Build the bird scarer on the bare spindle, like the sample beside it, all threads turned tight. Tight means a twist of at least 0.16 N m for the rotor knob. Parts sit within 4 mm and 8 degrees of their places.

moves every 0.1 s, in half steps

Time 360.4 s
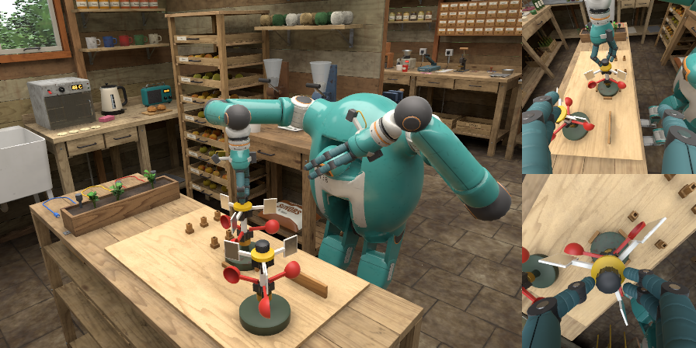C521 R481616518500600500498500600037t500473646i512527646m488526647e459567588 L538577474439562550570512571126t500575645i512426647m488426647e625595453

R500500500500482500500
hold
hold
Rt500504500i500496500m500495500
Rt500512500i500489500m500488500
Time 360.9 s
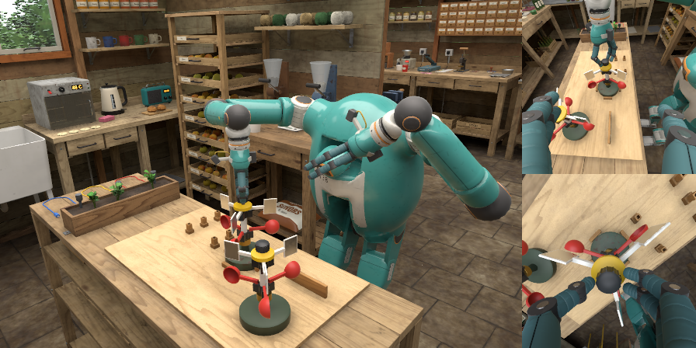C521 R481616518500600500494500600036t500473646i512527646m488526647e459567588 L538577474439562550570512571126t500575645i512426647m488426647e625595453

Rt500512500i500489500m500488500
Rt500502500i500490500m500494500
Rt500503499i500499500m500498499
Rt500508497i500496498m500495498
Rt500514495i500494497m500493497
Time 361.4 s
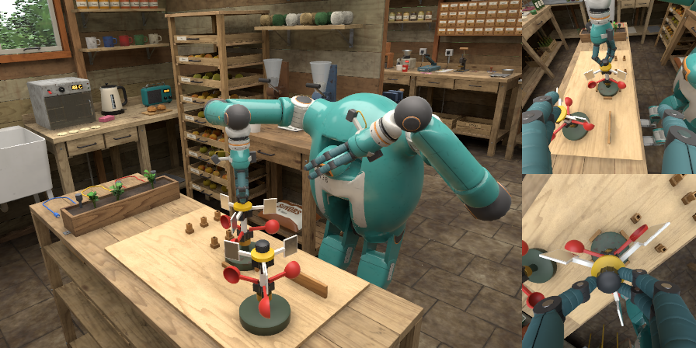C521 R481616517500600500495500600025t500477646i512520647m488518647e459567588 L538577474439562550570512571126t500575645i512426647m488426647e625595453

Rt500516494i500492497m500491497
R500500500500506500500
R500500500500534500500i500491497m500491497e502490501
R499500502501568498500t500514495
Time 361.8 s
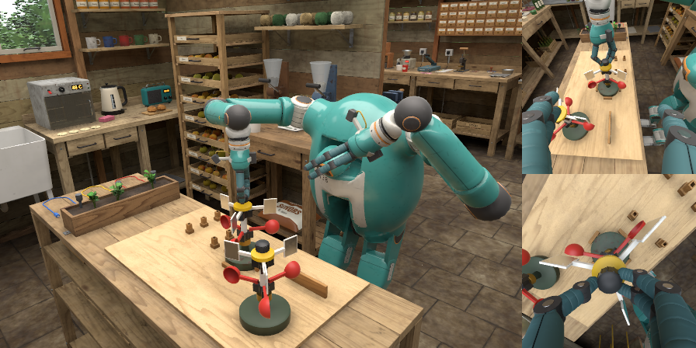C521 R481616517500600500512500599023t500479646i512520646m488518647e459567588 L538577474439562550570512571126t500575645i512426647m488426647e625595453

R499500502501594498500
R497500501501608498500
R499500502501614498500e501490503
R498500504501616498500
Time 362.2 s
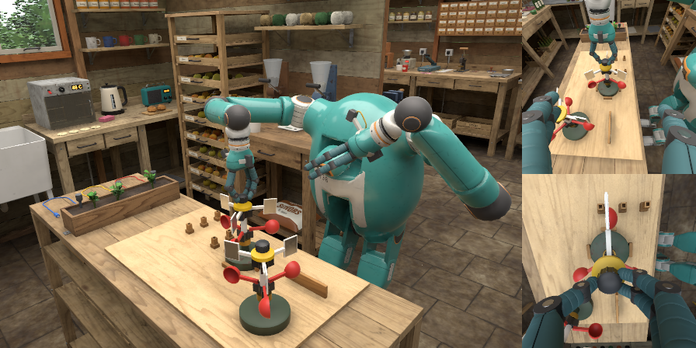C521 R481616517500600500579500561023t500478646i512519646m488518647e459565588 L538577474439562550570512571126t500575645i512426647m488426647e625595453

R498500504502616496500
R498500504502614496500e500490504
R498500504501616498500
R500500504501614498500
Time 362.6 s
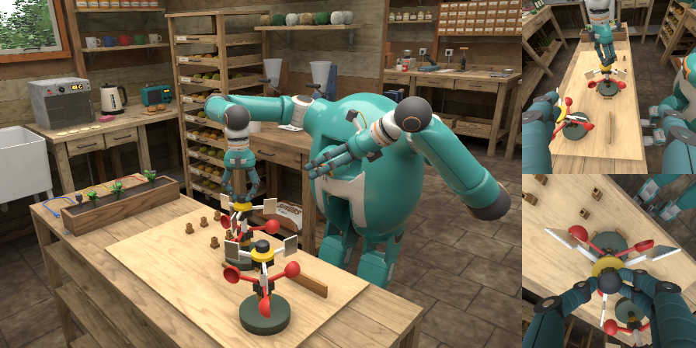C521 R481616517500600500598500481023t500479645i512519646m488518647e460563589 L538577474439562550570511571126t500575645i512426647m488426647e625595453

R500500504501614498500
R502500505502614496500e500486504
R502500505502614496500
R503500504501614498500
